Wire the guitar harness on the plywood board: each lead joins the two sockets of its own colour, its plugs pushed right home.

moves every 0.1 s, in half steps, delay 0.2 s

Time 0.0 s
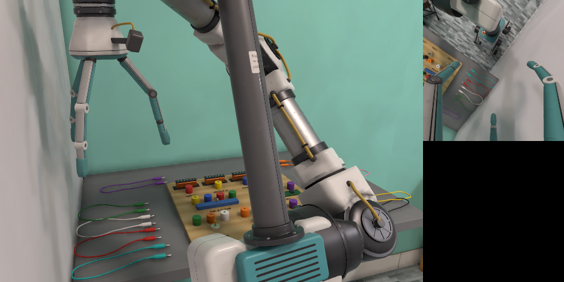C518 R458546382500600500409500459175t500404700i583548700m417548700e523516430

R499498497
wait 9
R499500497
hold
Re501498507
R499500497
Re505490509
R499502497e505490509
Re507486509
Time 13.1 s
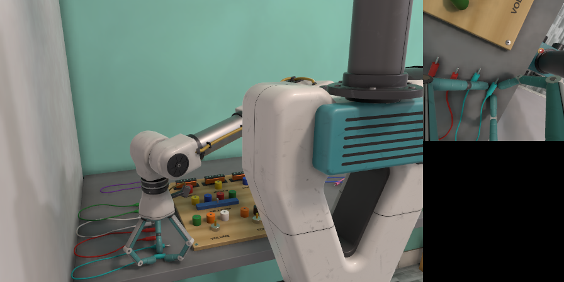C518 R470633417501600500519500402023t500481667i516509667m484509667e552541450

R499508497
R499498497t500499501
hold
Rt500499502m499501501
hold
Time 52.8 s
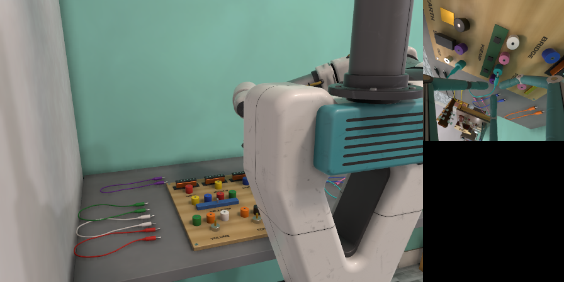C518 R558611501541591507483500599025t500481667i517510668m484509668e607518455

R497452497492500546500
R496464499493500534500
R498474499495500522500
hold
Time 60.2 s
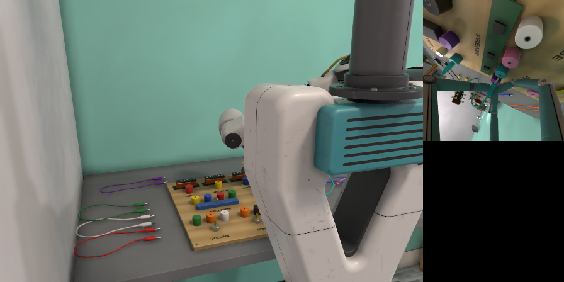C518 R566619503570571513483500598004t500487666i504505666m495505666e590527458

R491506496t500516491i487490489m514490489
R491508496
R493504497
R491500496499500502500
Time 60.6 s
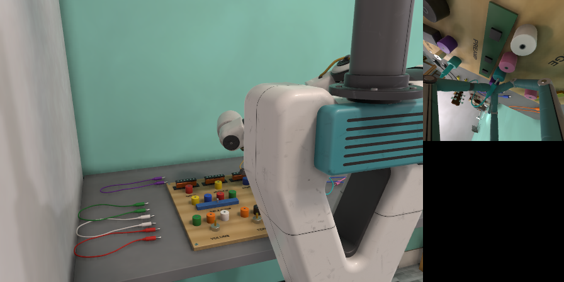C518 R565620503569571513482500598004t500488666i504505666m495505666e589527458

R489498496
R489496496499500504500
R487496495499500504500
R484496496500500504500
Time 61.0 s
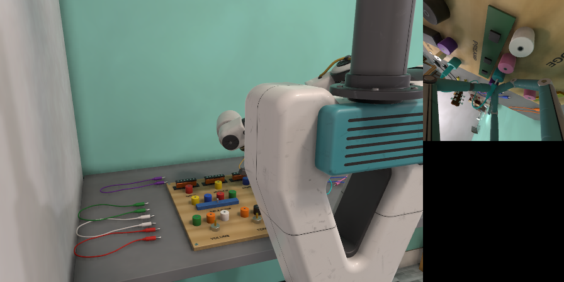C518 R564620503569572512483500598005t500488665i504505666m495506666e588528458

R483496495500500504500
R483496495500500506500
R483498493498500506500
R485500494498500506500
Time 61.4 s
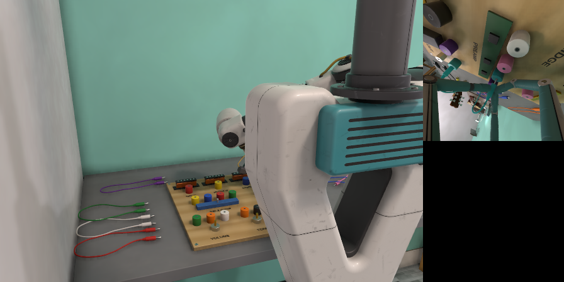C518 R562620502567573512483500598005t500489665i503506666m495506666e589527458

R485500494498500506500t500513494i488488488
R487502495
hold
R491504494501500503500
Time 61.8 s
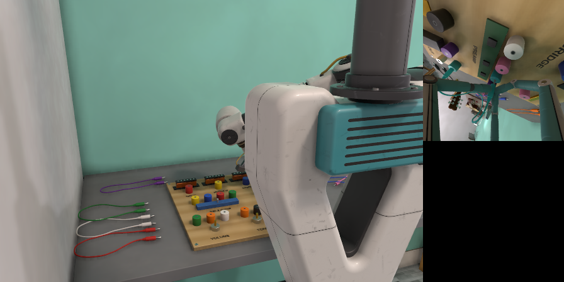C518 R560620502564576511483500598005t500490664i503507667m494507666e589527458

R493506495
R496508494i488486488
R498510495
R501510496i488488489
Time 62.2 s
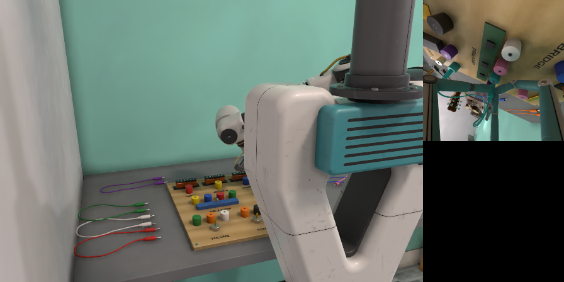C518 R559620502563577512483499598005t500489664i503507666m494507666e589527458

R503506497
Rt500513494
R503504497
hold
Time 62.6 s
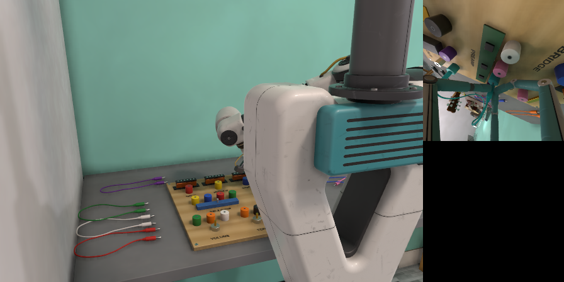C518 R559621502563577512483499598005t500489664i503506666m494506666e589528458

hold
hold
hold
hold
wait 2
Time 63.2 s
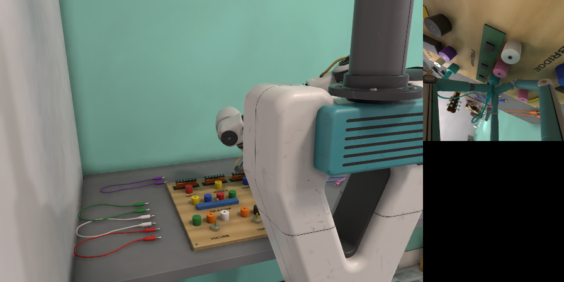C518 R559621502563577512483499598005t500489664i503506666m494506666e590528458

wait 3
R503502497497500501500t500511496i488490490m513489490
R503502497498500506500t500505498i494495496m506495496
R504502495496500509500t500499500i500500501m501500500
R504500495496500516500i501500500m499500500
R507496494494500526500t500498500i502501500m499501500
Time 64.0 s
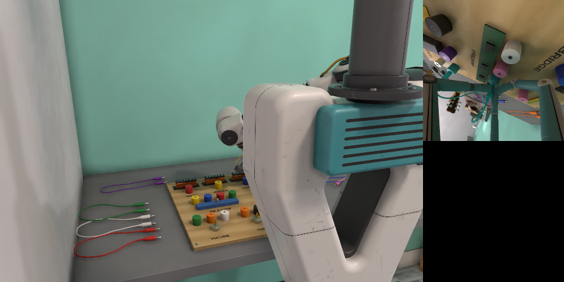C518 R559621502562577511482500598005t500489665i503506666m494506666e590528458

R507492494494500536500t500498500i502501499m498501500
R507486494493502545500t500498500e598486486
R505484493491500548500e600488482
R500482496491500548500e595490478
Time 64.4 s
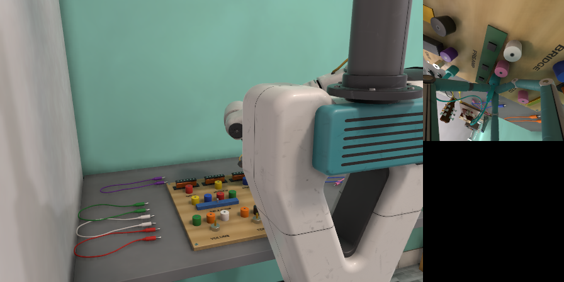C518 R559622501552585509482501598010t500487664i505508667m493508666e599527457

R500482496489500548500t500502500
R500480496490500546500t500503500
R500480496491500544500t500503500i499499500
R499482497494500536500
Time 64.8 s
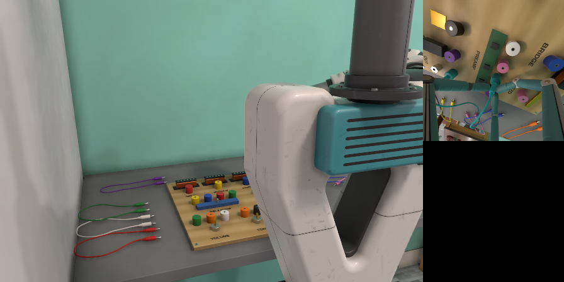C518 R558621501526596504482500598011t500486664i506509666m492508666e615524453

R499484497495502528500t500502500
R497490497497500518500t500501500i499498499
Ri499498499
hold
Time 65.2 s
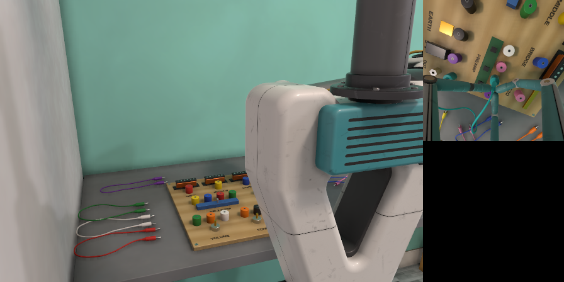C518 R556618500504600500482501598009t500489664i506508667m492508666e627525449

hold
R499494497t500499503i502497501m500497501
R497492497t500502503m502495501
Ri502498501
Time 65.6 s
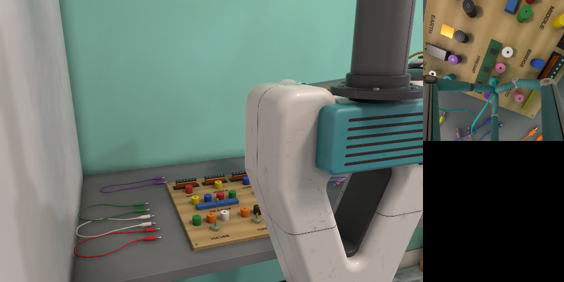C518 R556618500500600499482501598008t500489665i506507666m492508666e629526448

Rt500505500m504497500
R496498499t500503498i496498498m504498498
R499502497t500510493i488493492m512493492
R499502497t500512491i485491490m515491489
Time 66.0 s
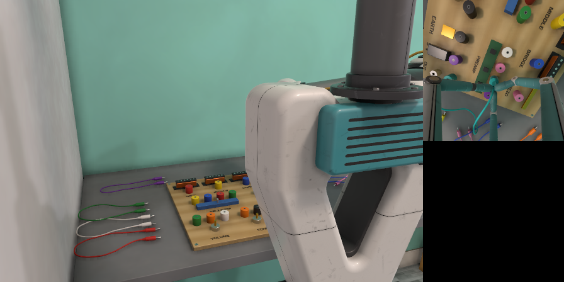C518 R556617500500600499482501598004t500492668i508505667m494504668e629526448

Rt500514490i483490488m518489487
Rt500516489i480488486m520488485
Rt500518488i477487484m523486483
Rt500520485i475485481m525485480
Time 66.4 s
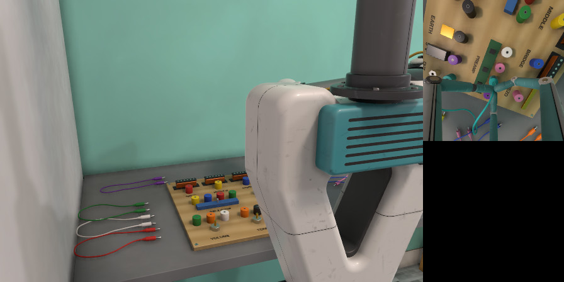C518 R556617500500600500482500598002t500493666i507504666m494504667e629526448

Rt500522483i472484478m528483477
R500502496t500523483i471483477m529483476
R499504491t500522483
R500510489
